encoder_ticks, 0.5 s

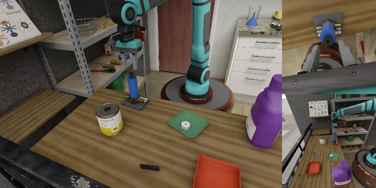R joints 29 2 100 0 78 159, 602 -300 210, 0 0 -100, -14 -99 0, 41. Camera 1254 -1 542, -76 -31 -57, -31 95 -9
2378,2076,3183,2047,2933,3857,41

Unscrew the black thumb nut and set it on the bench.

2374,2079,3185,2047,2929,3918,41
